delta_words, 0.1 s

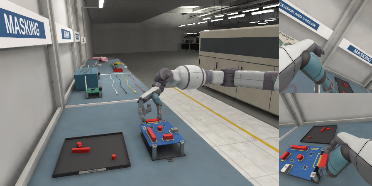R 46 367 908, 15 76 -63, -98 3 -20, 35, tips 22 21 153, 22 96 154, 9 56 79. L 247 77 249, -59 34 73, 81 26 53, 119, tips 21 14 152, 30 -130 154, 6 -130 154. Base. Camera 434, -1 26 97, 100 3 0

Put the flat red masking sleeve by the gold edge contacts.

R right 2 near 6 close 15t502508499i500494499m500499501 L right 0
